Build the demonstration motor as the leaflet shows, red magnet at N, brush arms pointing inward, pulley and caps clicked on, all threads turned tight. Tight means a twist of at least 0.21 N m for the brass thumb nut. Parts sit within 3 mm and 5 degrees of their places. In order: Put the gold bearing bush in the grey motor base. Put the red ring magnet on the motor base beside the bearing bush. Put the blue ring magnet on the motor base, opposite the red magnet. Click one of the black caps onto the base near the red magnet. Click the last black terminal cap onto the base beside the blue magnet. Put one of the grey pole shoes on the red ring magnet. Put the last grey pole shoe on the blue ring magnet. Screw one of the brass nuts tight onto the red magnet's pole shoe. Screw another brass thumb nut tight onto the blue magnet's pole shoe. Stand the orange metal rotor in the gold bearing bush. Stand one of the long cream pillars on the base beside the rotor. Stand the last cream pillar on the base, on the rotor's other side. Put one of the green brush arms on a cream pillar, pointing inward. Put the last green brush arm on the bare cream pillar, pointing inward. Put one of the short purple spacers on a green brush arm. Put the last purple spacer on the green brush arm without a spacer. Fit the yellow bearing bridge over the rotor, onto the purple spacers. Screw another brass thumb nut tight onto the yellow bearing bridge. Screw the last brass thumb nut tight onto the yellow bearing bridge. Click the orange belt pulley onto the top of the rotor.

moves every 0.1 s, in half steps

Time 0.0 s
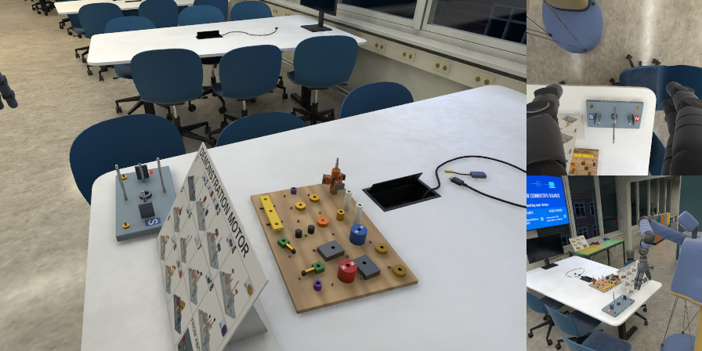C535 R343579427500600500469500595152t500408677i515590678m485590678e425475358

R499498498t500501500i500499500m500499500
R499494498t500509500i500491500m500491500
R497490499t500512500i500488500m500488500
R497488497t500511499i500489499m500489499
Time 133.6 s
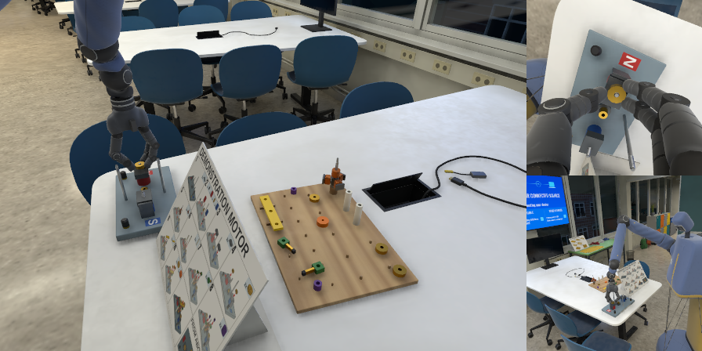C535 R400637469500600500577500564021t500478677i515522678m485521679e440469404

R496498500t500502499i500499500m500499499
Rt500512495i500493497m500492497
R497498499500500500500t500520491i500487495m500485494
Rt500521491i500485494m500483494
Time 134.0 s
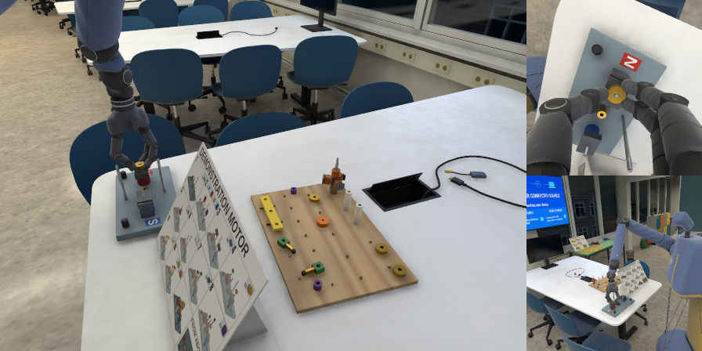C535 R399637469500600500576500565018t500480676i515520678m485521678e440469404

Rt500523490i500484494m500481493
R497496499500524500500t500520491i500486495m500484494
R496496500500560500500t500516493i500489496m500487495e572560498
R496496502500586500500m500487496e599590496
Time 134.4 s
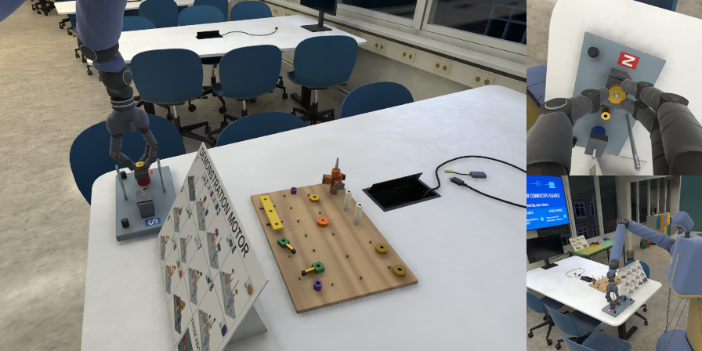C535 R399637469500600500587500549016t500481676i515520678m485520678e446473404

R499496503500596500500t500517493i500487495m500485495
R498496501500598500500t500520491i500485494m500483494
R496496502500596500500t500523490i500484494m500482493
R498496501500596500500m500483493
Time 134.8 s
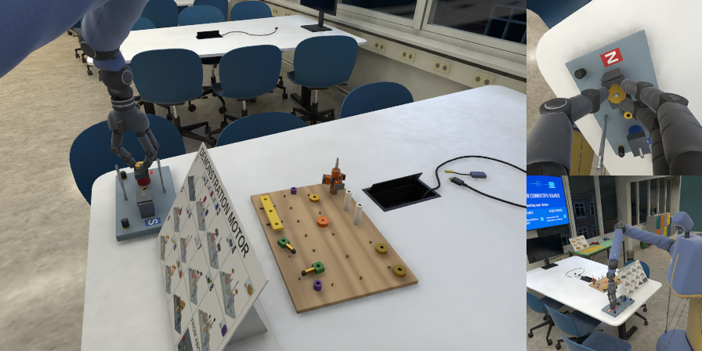C535 R399637470500600500598500481015t500481676i515519677m485519678e459486403

R498494501500596500500t500522490
R498496501500598500500t500521490i500485494e524538500
R500496500500600500500
R500494500500598500500
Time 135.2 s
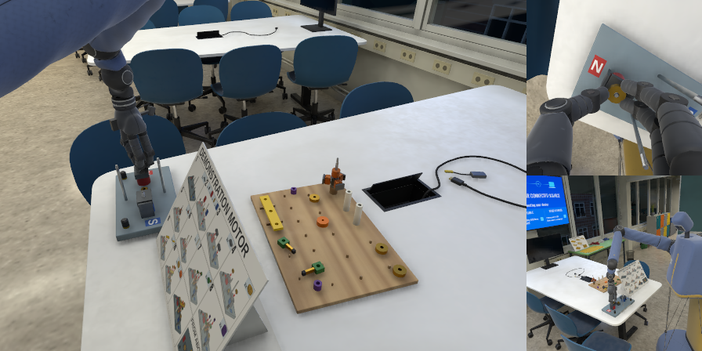C535 R400637470500600500563500422015t500481676i515519677m485519678e464494403

R500494500500598500500e522538499
R499496498500598500500
R499494498500598500500e519534498
R499494498500594500500
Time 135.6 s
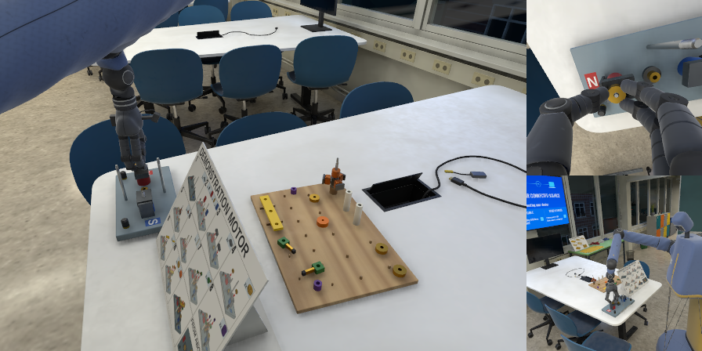C535 R400637470500600500497500400015t500481676i515519677m485519678e469501402

R499494498500592500500
R499494498500590500500e508516498
R498494496500594500500e504512500
R498494496500598500500
